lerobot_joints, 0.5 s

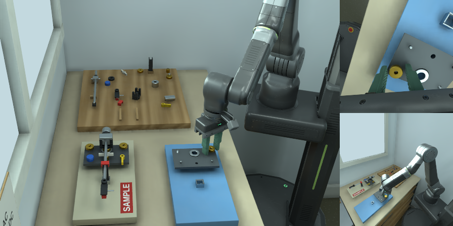R joints -74 40 87 0 52 -65, 258 458 69, 0 -1 -100, 65 76 0, 34. Torso joints 462. Base. Camera 162 1512 888, 18 -81 -55, -97 -24 4
{"j1.pos": -74.2, "j2.pos": 40.3, "j3.pos": 87.4, "j4.pos": -0.3, "j5.pos": 52.5, "j6.pos": -65.1, "grip.pos": 31, "t1.pos": 462.2, "forward.pos": 0.0, "left.pos": 0.0, "turn_left.pos": 0.0}

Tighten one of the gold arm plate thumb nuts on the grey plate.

{"j1.pos": -74.1, "j2.pos": 40.4, "j3.pos": 87.3, "j4.pos": -0.2, "j5.pos": 52.7, "j6.pos": -133.4, "grip.pos": 31, "t1.pos": 462.2, "forward.pos": -0.1, "left.pos": 0.0, "turn_left.pos": 0.0}
